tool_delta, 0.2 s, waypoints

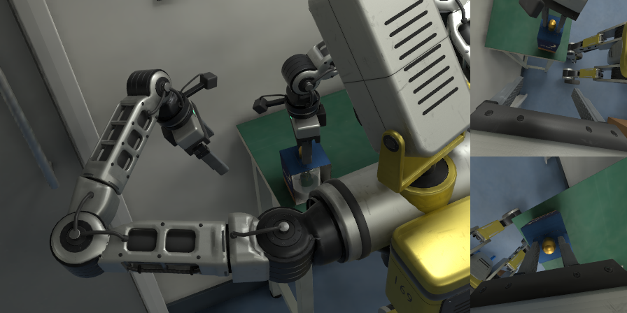R 44 901 879, 0 100 0, -12 0 99, 37. L -136 800 804, 40 91 13, 29 0 -96, 96. Base. Camera 1024, -8 71 70, 99 12 0

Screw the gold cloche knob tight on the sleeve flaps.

R500500500500500469502 L500500500500500500501 B500500500
